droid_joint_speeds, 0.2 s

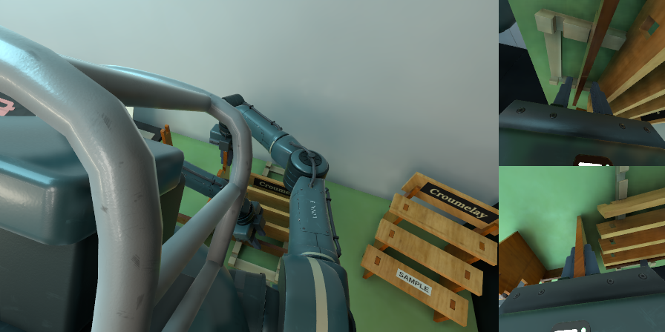R joints 81 3 -89 49 89 -89 -124, 548 -21 164, -14 2 -99, -18 -98 0, 12. L joints 79 -2 -113 88 83 -40 -9, 332 -169 80, -8 -45 -89, 98 -18 0, 34. Torso joints 478. Base. Camera -22 -118 859, 63 2 -78, 15 -98 9

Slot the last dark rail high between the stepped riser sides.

[0.00, 0.00, 0.00, 0.00, 0.00, 0.00, 0.00, 0.90, -0.02, -0.03, 0.01, -0.05, 0.01, 0.00, -0.03, 0.69, 0.000, 0.000, 0.000, 0.00]
